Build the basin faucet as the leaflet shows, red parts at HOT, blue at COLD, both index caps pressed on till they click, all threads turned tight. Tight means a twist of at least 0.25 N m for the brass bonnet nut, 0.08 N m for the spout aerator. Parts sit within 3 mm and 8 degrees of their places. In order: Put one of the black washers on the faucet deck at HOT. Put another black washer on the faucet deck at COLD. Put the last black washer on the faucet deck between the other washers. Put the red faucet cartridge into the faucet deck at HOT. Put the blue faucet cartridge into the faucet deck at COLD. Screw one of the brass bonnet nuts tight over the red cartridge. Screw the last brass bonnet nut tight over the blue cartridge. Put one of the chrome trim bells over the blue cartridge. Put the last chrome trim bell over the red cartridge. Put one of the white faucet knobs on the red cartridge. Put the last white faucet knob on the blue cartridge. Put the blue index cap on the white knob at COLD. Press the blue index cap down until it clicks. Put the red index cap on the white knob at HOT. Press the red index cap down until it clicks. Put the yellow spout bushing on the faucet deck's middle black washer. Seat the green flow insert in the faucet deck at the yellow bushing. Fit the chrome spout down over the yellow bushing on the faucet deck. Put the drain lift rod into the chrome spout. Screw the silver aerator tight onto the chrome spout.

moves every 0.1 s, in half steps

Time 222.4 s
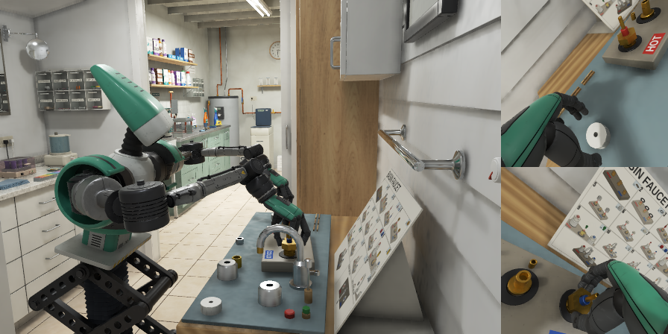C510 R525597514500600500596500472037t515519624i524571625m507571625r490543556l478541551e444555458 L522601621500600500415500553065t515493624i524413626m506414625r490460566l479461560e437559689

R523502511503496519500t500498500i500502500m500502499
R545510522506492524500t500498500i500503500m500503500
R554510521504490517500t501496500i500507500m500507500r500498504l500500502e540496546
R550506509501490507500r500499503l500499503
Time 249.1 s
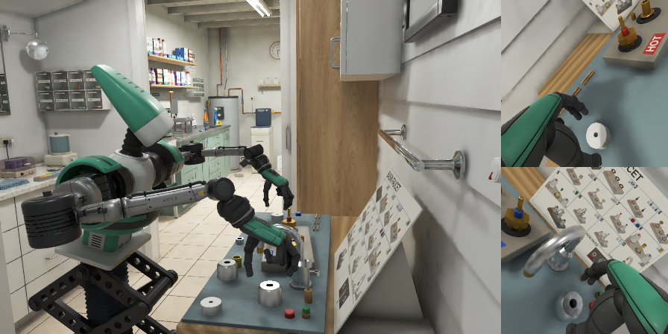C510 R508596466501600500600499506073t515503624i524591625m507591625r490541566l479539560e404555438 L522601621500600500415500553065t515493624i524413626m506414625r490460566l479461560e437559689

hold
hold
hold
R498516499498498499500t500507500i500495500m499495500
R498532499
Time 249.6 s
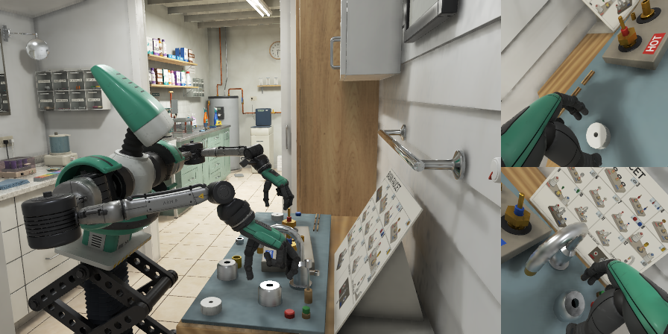C510 R509598466502600500600498506071t515504624i524590625m507590625r490541566l479539560e404556438 L522601621500600500415500553065t515493624i524413626m506414625r490460566l479461560e437559689

R498542499t500506500i500495500m500495500
R500538500t500506500i500495500m500495500
R500528500t500505500i500495500m500495500
R498518499t500505500i500495500m500495500
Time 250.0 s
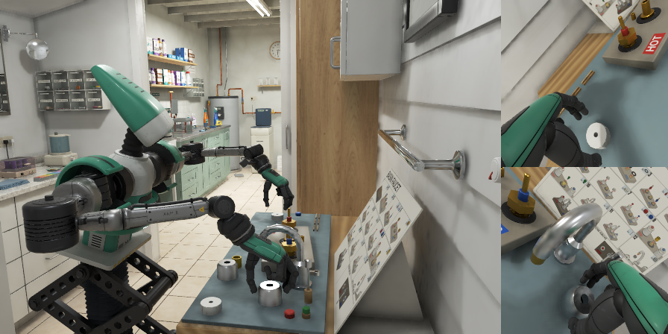C510 R508606466502600500600499507056t515512624i524582625m506583625r490541566l479539560e403557438 L522601621500600500415500553065t515493624i524413626m506414625r490460566l479461560e437559689

R498508499t500504500i500495500m500495500
Rt500504500i500495500m500495500
R500500500t500499500i500495500m500495500
Rt500504500i499498500m500499500
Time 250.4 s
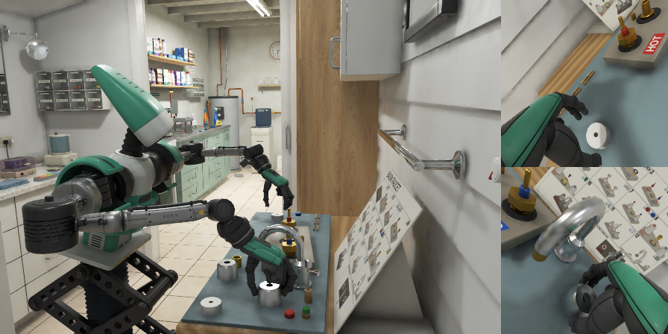C510 R508607466502600499600498507050t515514624i524578626m506578625r490541566l479539560e403558438 L522601621500600500415500553065t515493624i524413626m506414625r490460566l479461560e437559689

Rt501514499i499495499m500496499r500500497l500500498
Rt501524496i499492499m500493498l500500497
Rt501524495i499490498m500490497r500500497l501500497
Rt501524495i499487498m500488497r500500497l501501497
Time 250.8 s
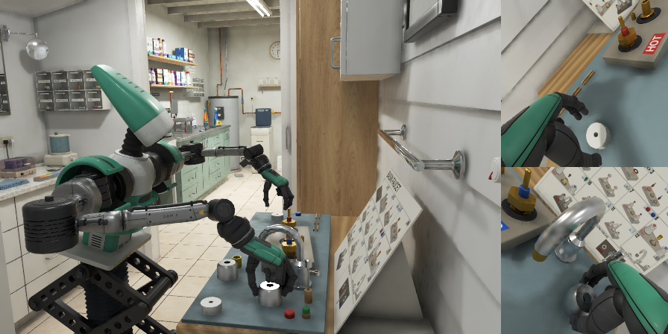C510 R508607466502600499600498507047t515517624i524578625m506579625r490541564l479539557e403558438 L522601621500600500415500553065t515493624i524413626m506414625r490460566l479461560e437559689

Rr500500497
R497494501r500500497l500500498
R494468504t502523495r500500497l500500498
R485436511e486484499
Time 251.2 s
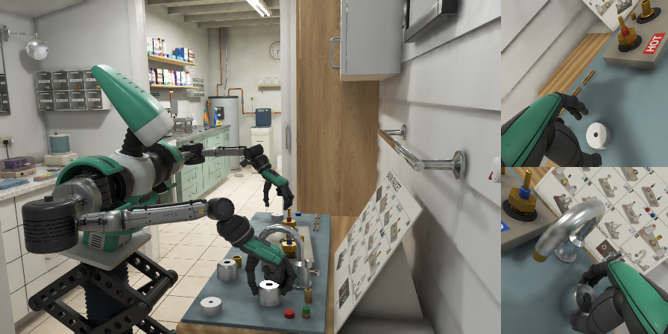C510 R508605466501600500600499507046t515516624i524577625m507578625r490541560l479540554e403557438 L522601621500600500415500553065t515493624i524413626m506414625r490460566l479461560e437559689

R466414525r500501497l500501498
R445412541
R430422556
R430428567r499501498l500501499
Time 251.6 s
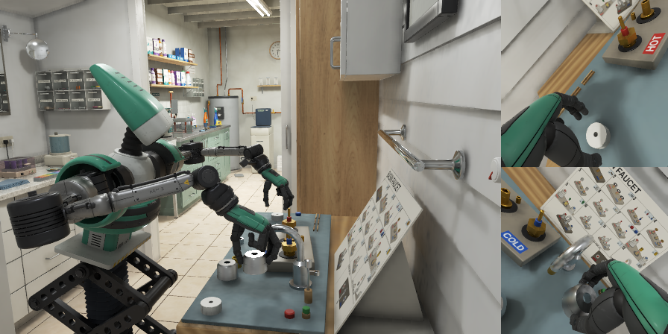C510 R498588474502600499600498507046t515516624i524577625m507578625r491541557l479541552e397555438 L522601621500600500415500553065t515493624i524413626m506414625r490460566l479461560e437558689

R440436580
R457442591502500501500
R490450600e555466509 Le500502500
R527460601e588454518
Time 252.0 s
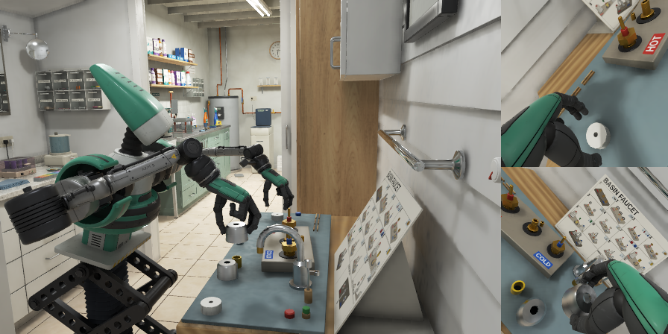C510 R490577491502600500600498507046t515516624i524577625m507578625r490542556l478541551e400551438 L522601621500600500415500553065t515493624i524413626m506414625r490460566l479461560e437558689

R563474590500500500500e607454528
R587486578e614462539
R601498564e606466547
R606510553
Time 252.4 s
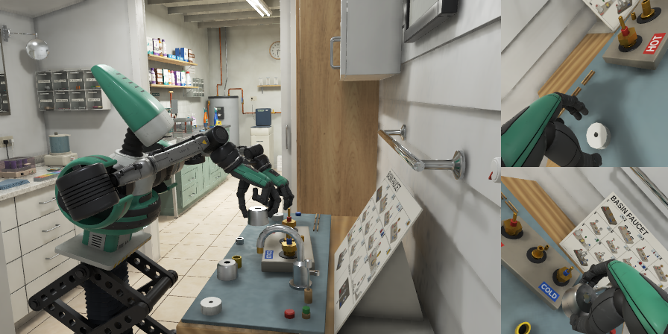C510 R505573507501600500600499507046t515516624i524577625m507578625r490542556l478541551e422542446 L522601621500600500415500553065t515493624i524413626m506414625r490460566l479461560e437559689

R606526542
R596540534t503523495m499488497r500501500
R561556520
R526560506
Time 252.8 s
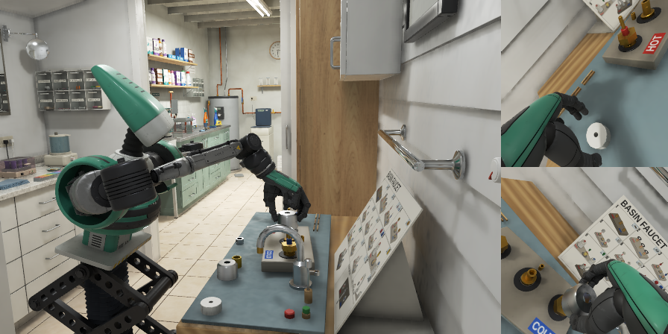C510 R524580515501600500600499507046t516516624i524577625m506578625r490543556l478541551e437543455 L523601621500600500415500553065t515493624i524413626m506414625r490460566l479461560e437559689

R503542497
hold
hold
hold
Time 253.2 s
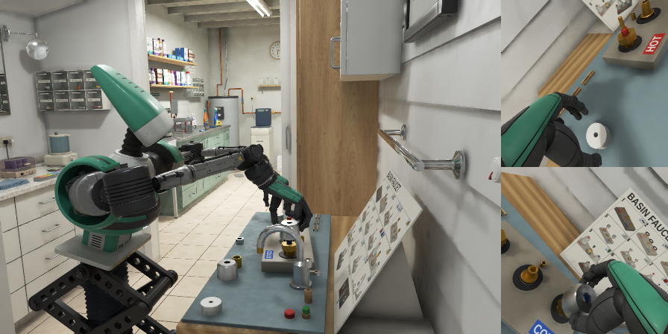C510 R524586514502600500600498507046t516516624i524577625m506578625r490543556l478541551e437545454 L522601621500600500415500553065t515493624i524413626m506414625r490460566l479461560e437559689

R499508502
R497516501499500502500
R497522501
R498520499e500500500
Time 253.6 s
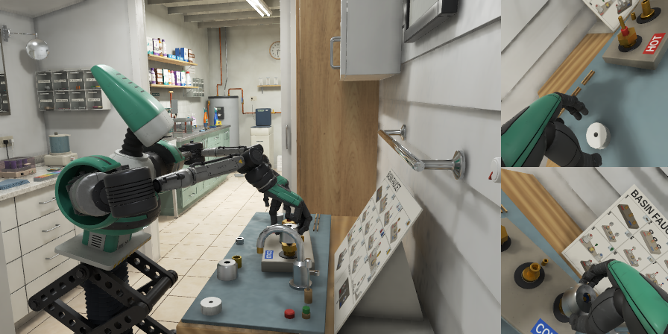C510 R524589514501600500600499507046t516516624i524577625m506578625r490543556l478541551e438546454 L522601621500600500415500553065t515493624i524413626m506414625r490460566l479461560e437559689

R498524499
R500524500
R500524500
R500522500
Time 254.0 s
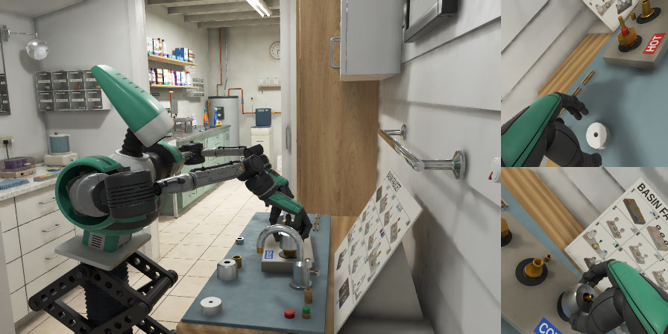C510 R524593514501600500600499507046t516516624i524577625m506578625r490543556l478541551e438547454 L522601621500600500415500553065t515493624i524413626m506414625r490460566l479461560e437559689

R498520499
R498516499
R500512500
R500508500t501524495
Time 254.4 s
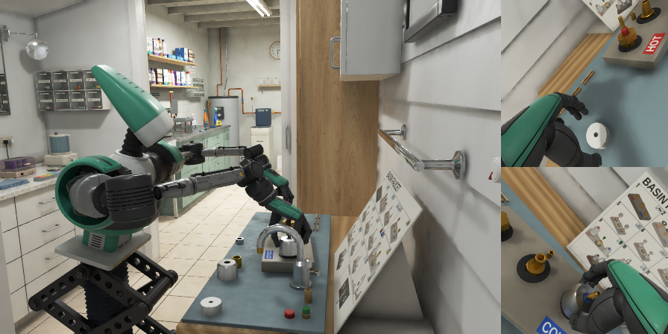C510 R524597514501600500600499507046t516516624i524577625m506578625r490543556l478541551e438549454 L522601621500600500415500553065t515493624i524413626m506414625r490460566l479461560e437559689

hold
hold
hold
R500500500t500512498i499494499m500494499
R500502500t501500500i500499500m500499500
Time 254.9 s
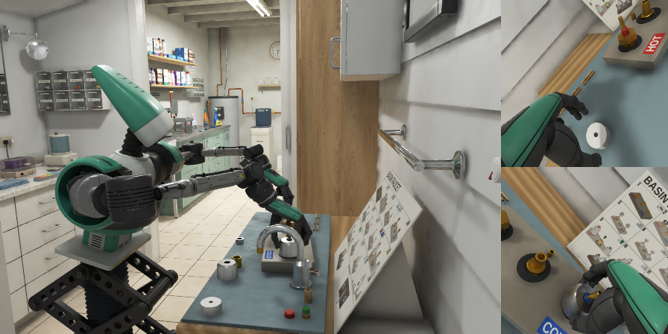C510 R524598514501600500600499507047t516516624i524578625m506578625r490543556l478541551e438549454 L522601621500600500415500553065t515493624i524413626m506414625r490460566l479461560e437559689

R500500500t500499500i500501500m500501500
R498496499t500499500i500502500m500502500
R498494499t500499500i500502500m500502500
R500488500t500498500i500503500m500503500
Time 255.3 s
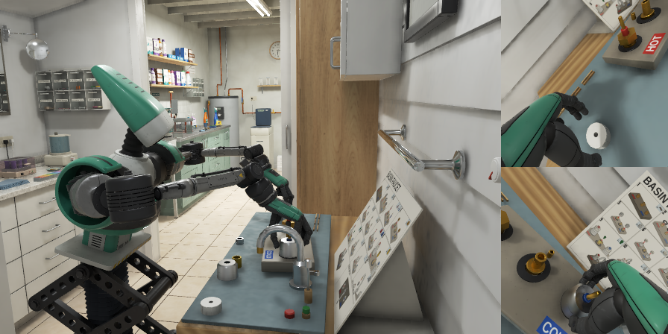C510 R524597514501600500600499507052t516513624i524580625m506581625r490543556l478541551e438549454 L522601621500600500415500553065t515493624i524413626m506414625r490460566l479461560e437559689

R500462500500498500500t500492500i500508500m500508500r500499502l500499502
R494434500500494500500t500489500i500511500m500511500r500498506l501497503
R471414491500486500500t499491500m500508500r500499505l500498505e471468486
R445418480500478500500
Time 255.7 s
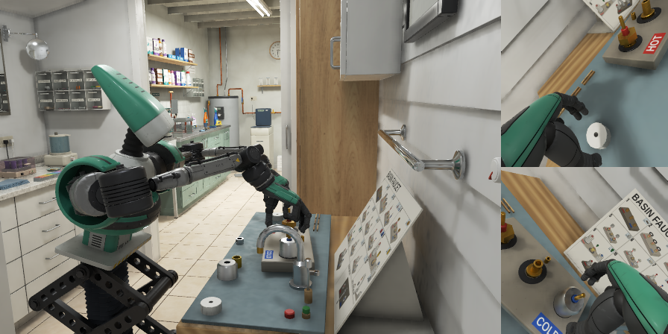C510 R521584513501600500599499513072t515503624i524591625m506591625r490541561l478539555e436545453 L523601622500600500415500553065t515493624i524413626m506414625r490460566l479461560e437559689

R419450470500472500500r500500502l500500502
R401492463500468500500r500500502l501500502
R393526460501466503500r500500502
R394544462501468503500r500500502l501500502
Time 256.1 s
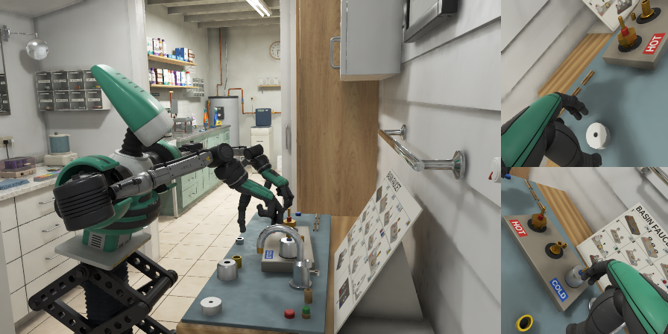C510 R501583506502600500594498535074t515502624i524591625m506591625r490541564l479539558e418548443 L522601621500600500415500553065t515493624i524413626m506414625r490460566l479461560e437559689

R400558464501468503500r500500502l500500502
R406562467499468502500
R425558472499472502500r500499501
R447546481502478501500
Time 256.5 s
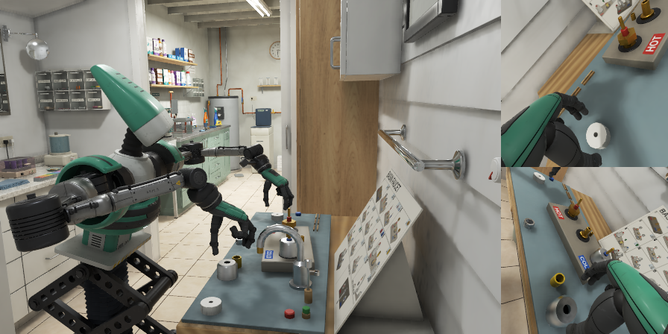C510 R484595500502600500585498553074t515502624i524591625m506591625r490541566l478539560e398556438 L522601621500600500415500553065t515493624i524413626m506414625r490460566l479461560e437559689

R473528491502486501500
hold
hold
hold
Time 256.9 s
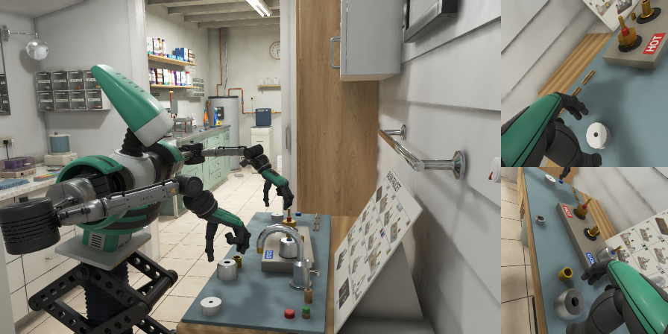C510 R482597500502600501583498556074t515502624i524591625m506591625r490540566l478539560e393557438 L522601621500600500415500553065t515493624i524413626m506414625r490460566l479461560e437559689

R500516500t500505500i500495500m500495500
R501534503499500502500
R499544502t500505500i500495500m500495500
R499538502t500504500i500495500m500495500
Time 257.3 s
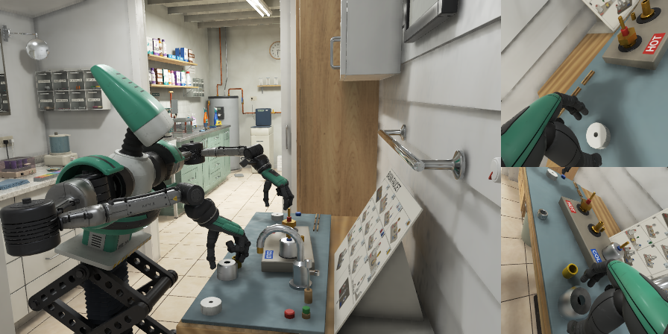C510 R482604500501600500583499556064t515507624i524586625m506586625r490540566l478539560e394558438 L522601621500600500415500553065t515493624i524413626m506414625r490460566l479461560e437559689

R500528500t500504500i500495500m500495500
R500518500t500504500i500495500m501495500
Rt500504500i500495500m501495500
Rt500504500i500495500m500495500
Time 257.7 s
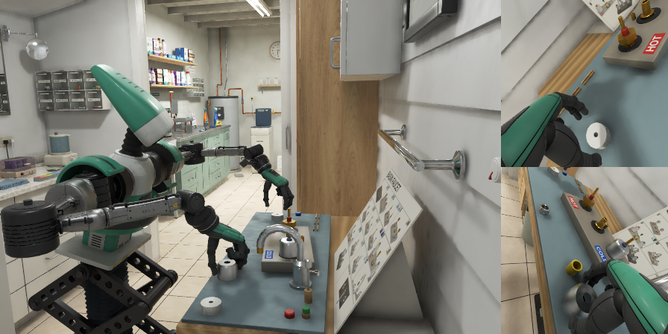C510 R482607500501600500583499556053t515512624i524579625m507580625r490540566l478539560e394559438 L522601621500600500415500553065t515493624i524413626m506414625r490460566l479461560e437559689

R500500500t500504500i500495500m500495500
Rt500504500i500495500m500501500
Rt500501500i500499500m500499500
Rt501509499i499496499m500495499r500500499l501500499
Rt501518498i499492499m500490498r500500497l501500497
Rt501524496i499488498m499489497
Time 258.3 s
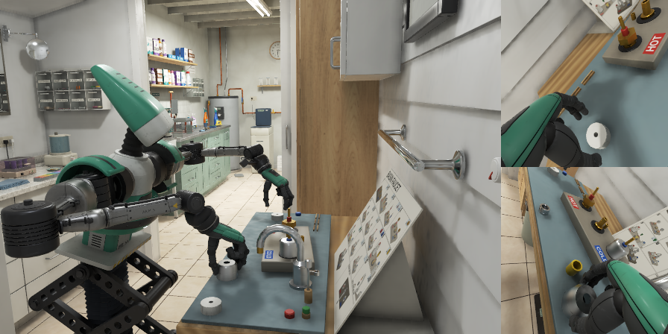C510 R482607500501600500583499556047t515514624i524576625m507577625r490540564l479539558e394559438 L522601621500600500415500553065t515493624i524413626m506414625r490460566l479461560e437559689

Rr500500497l501500497
R499494502t502524495i499487498m500487497r500500497l501501497
R505468509500504500500t502524495
R514438519500506500500r500500497l500500498
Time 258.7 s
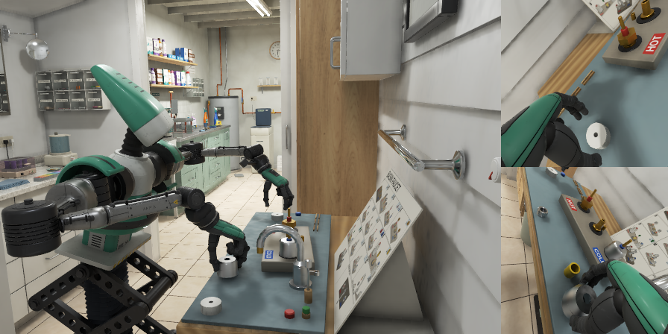C510 R483603501501600500584499555046t515515624i524576625m507577625r490540561l479540554e394559438 L522601621500600500415500553065t515493624i524413626m506414625r490460566l479461560e437559689

R531422540500508500500r500501497l500500498e561470505
R546420563500510500500e588460511
R557428579500512500500e607452523
R561438585501514498500r500501498l500501499
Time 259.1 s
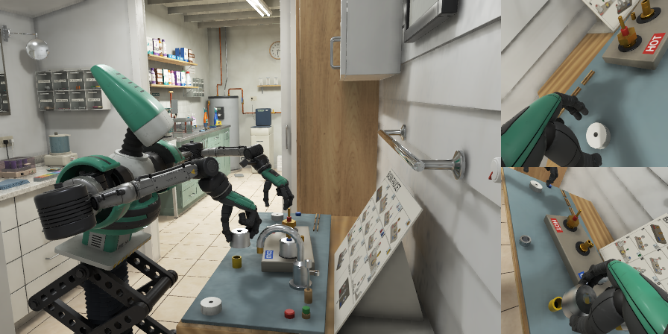C510 R492588514501600501587499549046t515515624i525576625m507577625r490541558l479540553e410552440 L522601621500600500415500553065t515493624i524413626m506414625r490460566l479461560e437559689

R564446588499514497500
R565454591501512498500
R568460594501512498500r499501499l500501499
R568466594501512498500e593458574
